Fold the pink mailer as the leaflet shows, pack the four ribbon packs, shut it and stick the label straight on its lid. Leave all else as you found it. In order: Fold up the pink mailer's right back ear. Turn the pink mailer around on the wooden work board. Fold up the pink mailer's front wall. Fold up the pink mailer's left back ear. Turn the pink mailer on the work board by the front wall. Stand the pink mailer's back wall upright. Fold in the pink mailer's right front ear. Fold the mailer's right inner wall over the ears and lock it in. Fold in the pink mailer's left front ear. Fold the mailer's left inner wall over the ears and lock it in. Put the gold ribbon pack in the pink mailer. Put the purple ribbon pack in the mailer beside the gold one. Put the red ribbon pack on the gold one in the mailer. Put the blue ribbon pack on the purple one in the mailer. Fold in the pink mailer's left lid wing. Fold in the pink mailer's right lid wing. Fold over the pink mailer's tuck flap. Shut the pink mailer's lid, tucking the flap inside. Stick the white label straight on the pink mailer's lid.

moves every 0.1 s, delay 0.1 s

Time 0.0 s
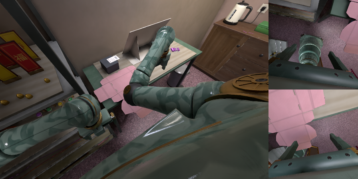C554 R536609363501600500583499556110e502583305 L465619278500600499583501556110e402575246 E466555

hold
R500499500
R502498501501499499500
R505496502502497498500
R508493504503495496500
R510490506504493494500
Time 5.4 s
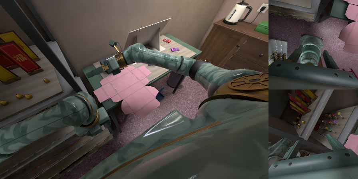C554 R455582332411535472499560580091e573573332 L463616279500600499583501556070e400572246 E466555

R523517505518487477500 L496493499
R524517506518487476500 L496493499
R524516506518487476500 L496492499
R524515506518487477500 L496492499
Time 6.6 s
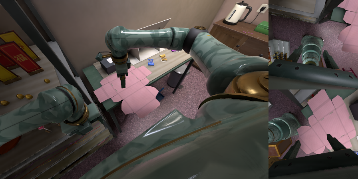C554 R486601341497600502475497597091e558548344 L458607278500600499583501556070e396564246 E466555

hold
L500500499
hold
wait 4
B500498500
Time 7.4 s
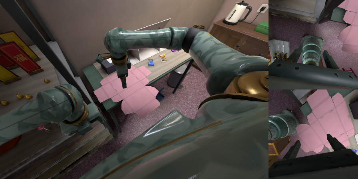C554 R486601341500600504475496597091e558548344 L458607278500600499583501556070e395564246 E466555

B500497500
B500496501
B500495501
B500494501
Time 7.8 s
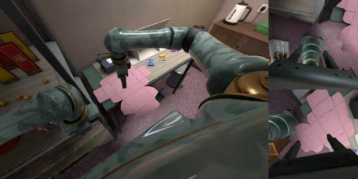C554 R486601341500600504475496597091e557548344 L458607278500600499583501556070e395564246 E466555

B499494501
B499493501
B499492501
B500491501
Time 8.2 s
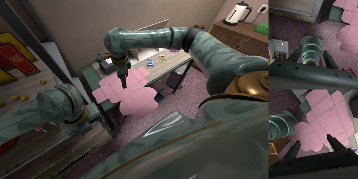C554 R486601341500600504475496597091e558548344 L458607278500600499583501556070e395564246 E466555

B500491501
B500490501
B499490501
B499489501
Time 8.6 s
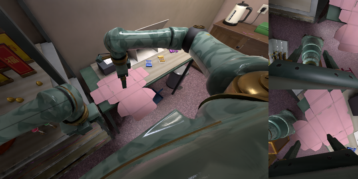C554 R486601341500600504475496597091e557548344 L458607278500600499583501556070e395564245 E466555

B499489501
B499489502
B499490502
B500490501
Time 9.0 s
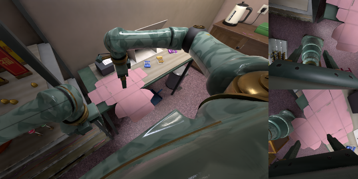C554 R486601341500600504475496597091e557548344 L458607278500600499583501556070e395564245 E466555

B500489501
B499489501
B499490502
B500491501
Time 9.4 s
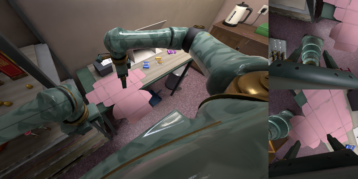C554 R486601341500600504475496597091e557548344 L458607278500600499583501556070e395564245 E466555

B500491501
B499492501
B499493501
B500494501
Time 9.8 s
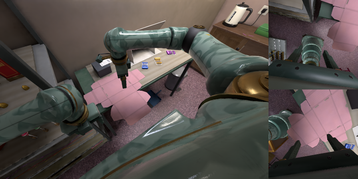C554 R486601341500600504475496597091e557548344 L458607278500600499583501556070e395564245 E466555

B500494501
B500495501
B500496500
hold
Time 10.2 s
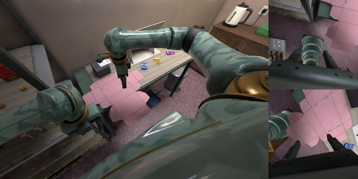C554 R486601341500600504475496597091e558548344 L458607278500600499583501556070e395564246 E466555

B500498500
hold
hold
hold
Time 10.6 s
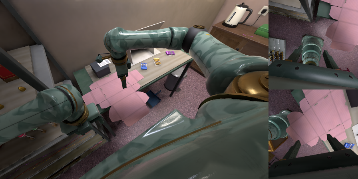C554 R486601341500600504475496597091e558548344 L458607278500600499583501556070e395564246 E466555

hold
hold
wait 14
E498500
E483504
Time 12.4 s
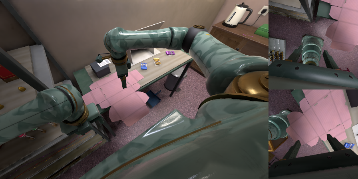C554 R486601341500600504475496597091e558548344 L458607278500600499583501556070e395564246 E466555

E455510
E420517
E390524
E371528
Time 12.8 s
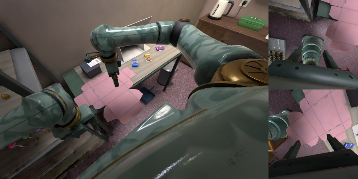C556 R470600338499600504460496592091e540547352 L452606271500600499573501568070e395563230 E458556

E367529
E378526
E404521
E440513
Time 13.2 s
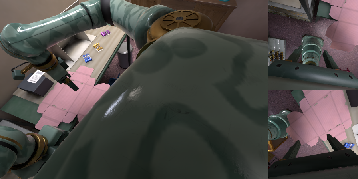C563 R420599308497600503418496558091e473546357 L439604242501600499527501596070e412562177 E426563

hold
hold
hold
hold
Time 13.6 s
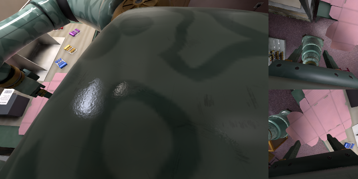C566 R407598291497600502408496540091e449545349 L440604230501600499507501600070e426561161 E414566

hold
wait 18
R507499518500487500500
R513498537500475500500
R516497545500470499500
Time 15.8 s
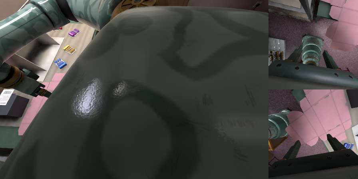C566 R408598293497600502406496533091e451545352 L440604230501600499507500600070e427561161 E414566

R516497544500469499500
R515497543500469499500
R515497544500470499500
R515498544500470499500
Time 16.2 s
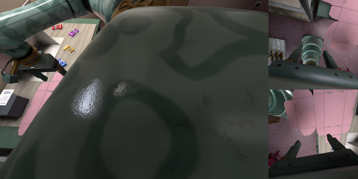C566 R415597312498600501401498488091e466545363 L440604230501600499507501600070e427561160 E414566

R516498544500469499500
R515498544500469500500
R515497543500470500500
R515497543501470499500
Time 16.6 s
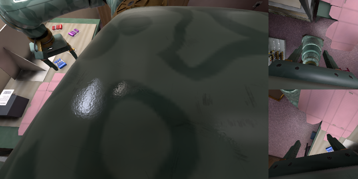C566 R421596331499600499416499446091e482543371 L440604230501600499507501600070e427561160 E414566

R514498539501472499500
R509499525500482500500
R504499510500493500500
hold
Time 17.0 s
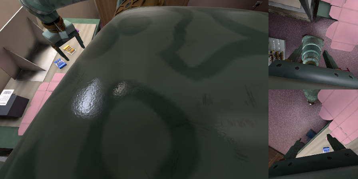C566 R427595347500600500441500419091e493539374 L440604230501600499507501600070e427561160 E414566

hold
R500500500500500500500
hold
hold
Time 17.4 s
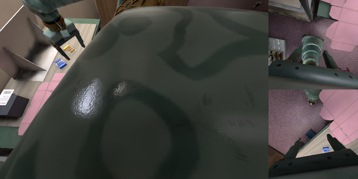C566 R427595348500600500442500418091e494538374 L440604230501600499506501600070e427561160 E414566

B500499501
B504493509
B511483522
B518474535
